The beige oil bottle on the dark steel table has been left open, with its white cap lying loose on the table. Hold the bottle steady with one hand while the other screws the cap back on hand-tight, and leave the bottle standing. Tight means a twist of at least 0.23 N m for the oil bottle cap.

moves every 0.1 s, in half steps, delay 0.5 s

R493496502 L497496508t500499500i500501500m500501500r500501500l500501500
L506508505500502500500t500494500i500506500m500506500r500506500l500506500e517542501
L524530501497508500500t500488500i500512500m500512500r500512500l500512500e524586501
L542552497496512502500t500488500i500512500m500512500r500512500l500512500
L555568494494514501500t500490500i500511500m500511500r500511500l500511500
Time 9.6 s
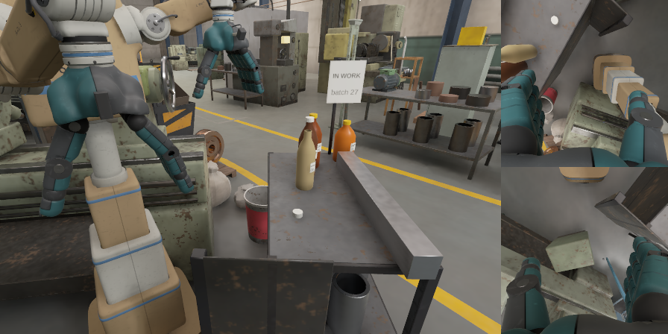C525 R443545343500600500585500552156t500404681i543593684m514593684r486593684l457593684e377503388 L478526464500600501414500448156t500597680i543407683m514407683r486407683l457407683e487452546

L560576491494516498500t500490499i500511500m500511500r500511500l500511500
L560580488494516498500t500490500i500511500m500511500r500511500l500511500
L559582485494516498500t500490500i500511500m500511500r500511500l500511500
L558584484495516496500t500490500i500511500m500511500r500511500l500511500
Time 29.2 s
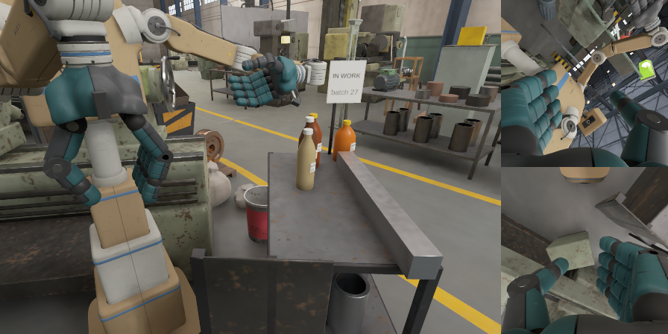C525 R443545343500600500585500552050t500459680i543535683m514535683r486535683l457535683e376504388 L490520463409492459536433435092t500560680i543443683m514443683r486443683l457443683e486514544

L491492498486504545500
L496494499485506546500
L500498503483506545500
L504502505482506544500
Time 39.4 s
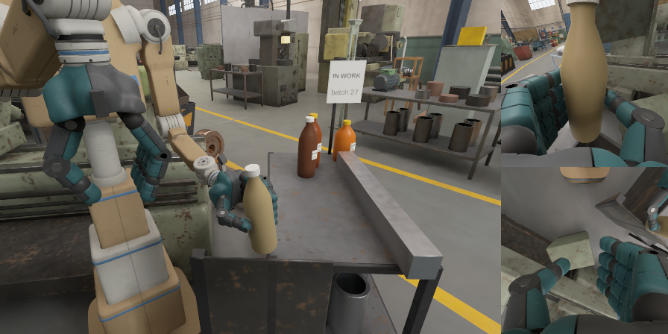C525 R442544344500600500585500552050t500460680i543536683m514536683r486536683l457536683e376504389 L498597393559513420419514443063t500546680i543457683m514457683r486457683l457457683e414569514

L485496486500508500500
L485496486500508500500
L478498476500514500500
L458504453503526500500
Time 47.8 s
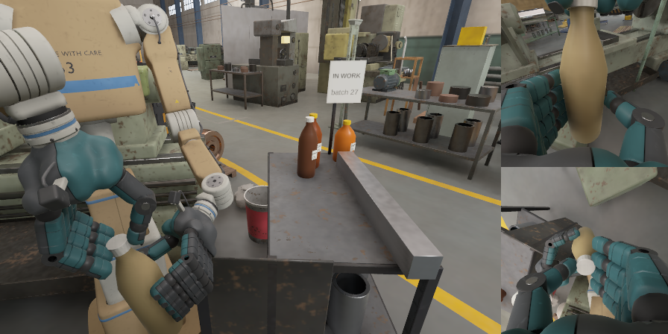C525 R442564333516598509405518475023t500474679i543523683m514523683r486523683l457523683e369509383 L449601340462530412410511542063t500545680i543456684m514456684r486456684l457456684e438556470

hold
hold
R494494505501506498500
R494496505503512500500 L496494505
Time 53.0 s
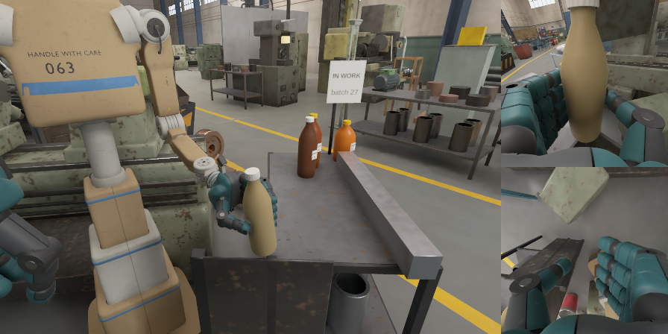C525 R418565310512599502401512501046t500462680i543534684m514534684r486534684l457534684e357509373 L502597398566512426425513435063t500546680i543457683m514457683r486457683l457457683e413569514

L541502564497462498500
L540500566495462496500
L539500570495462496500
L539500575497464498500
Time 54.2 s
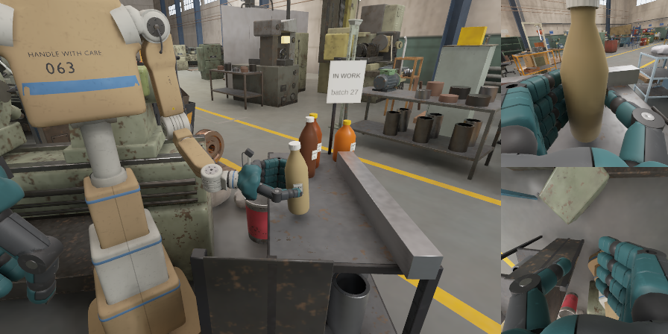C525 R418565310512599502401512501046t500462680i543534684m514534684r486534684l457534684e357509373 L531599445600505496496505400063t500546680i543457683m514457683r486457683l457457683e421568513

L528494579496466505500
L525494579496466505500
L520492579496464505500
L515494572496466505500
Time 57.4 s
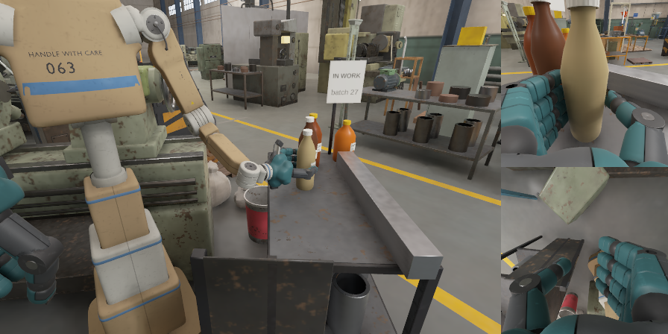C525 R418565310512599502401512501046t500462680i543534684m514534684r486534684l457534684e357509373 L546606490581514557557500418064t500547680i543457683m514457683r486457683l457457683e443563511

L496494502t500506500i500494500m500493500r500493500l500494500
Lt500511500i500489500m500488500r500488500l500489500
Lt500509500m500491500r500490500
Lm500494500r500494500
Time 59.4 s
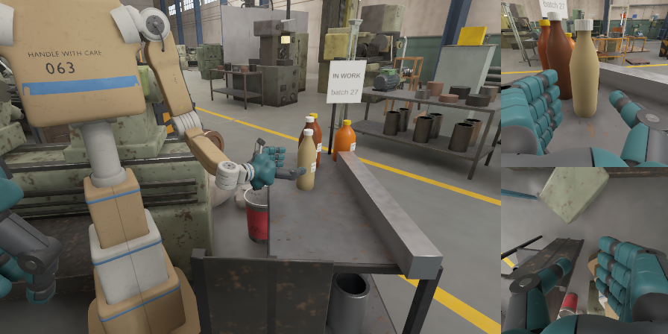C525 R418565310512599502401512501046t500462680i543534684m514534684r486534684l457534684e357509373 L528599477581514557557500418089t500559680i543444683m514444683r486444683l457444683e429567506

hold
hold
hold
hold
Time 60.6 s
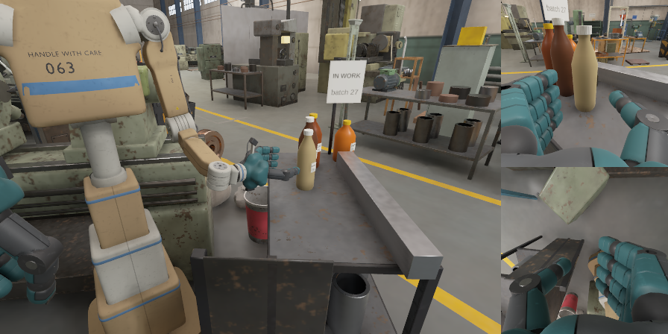C525 R418565310512599502401512501046t500462680i543534684m514534684r486534684l457534684e357509373 L524598474581514557557500418089t500559680i543444683m514444683r486444683l457444683e426568504

done
